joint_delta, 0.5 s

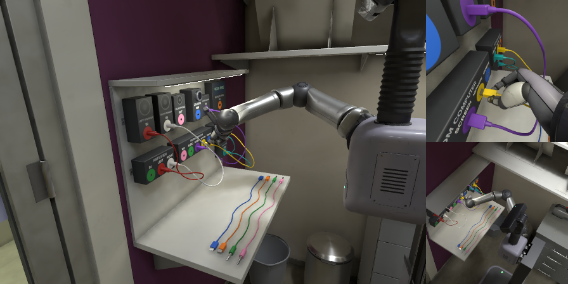R joints 116 39 60 95 60 87 -4, 615 -222 222, 74 -1 -68, -17 -97 -18, 2, tips 8 28 104, 13 49 106, 6 38 53, -8 36 47. Torso joints 801. Base. Camera 163 663 534, 42 -86 -30, -90 -43 -4

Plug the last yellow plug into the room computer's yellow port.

R489475503464510504509498t507528487i506471485m500500500r500501500 B500500500
